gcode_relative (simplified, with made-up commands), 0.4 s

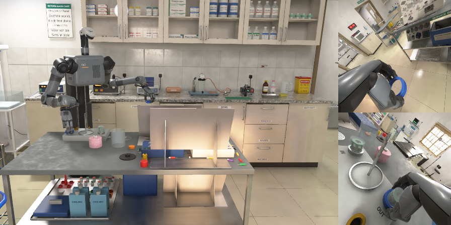R 435 -381 64, 0 0 -100, 91 -42 0, 49, tips 16 14 124, 27 80 125, 6 80 125, -13 41 59. L 241 545 113, -1 0 -100, -99 -16 1, 50, tips 16 -13 123, 27 -80 125, 6 -79 124, -14 -43 56. Base. Camera 2199 -1278 656, -66 71 -24, 73 68 2

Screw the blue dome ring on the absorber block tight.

T1 G91 G1 X0.0 Y0.0 Z0.0 A-0.1 B0.0 C-1.9 S34.3
T2 G91 G1 X0.0 Y0.0 Z0.0 A0.0 B0.0 C0.0 S34.6
T2 M100 (index) 0.0 -0.1 -1.0
